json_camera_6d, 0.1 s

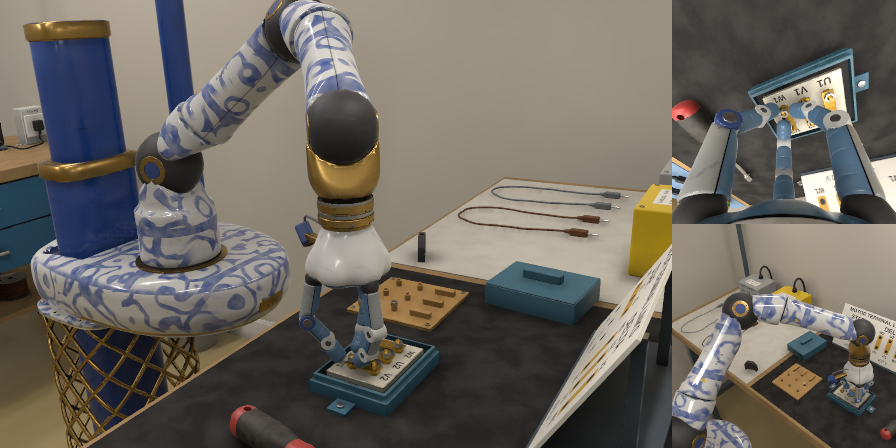R 18 141 719, 5 95 30, 100 -6 4, 14, tips 0 -15 146, 13 8 146, -13 7 147. Base. Camera 402, -5 -95 -31
{"arm": {"position": [0.018, 0.141, 0.719], "rotation": [-0.058, -0.299, 0.953, 0.997, -0.064, 0.041], "gripper": 0.014, "thumb": [0.000, -0.015, 0.146], "index": [0.013, 0.008, 0.146], "middle": [-0.013, 0.007, 0.147]}, "base": [0.000, 0.000, 0.000]}

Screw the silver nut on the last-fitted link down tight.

{"arm": {"position": [0.018, 0.140, 0.719], "rotation": [-0.527, -0.231, 0.818, 0.848, -0.201, 0.490], "gripper": 0.014, "thumb": [0.000, -0.014, 0.146], "index": [0.013, 0.008, 0.146], "middle": [-0.013, 0.008, 0.147]}, "base": [0.000, 0.000, 0.000]}
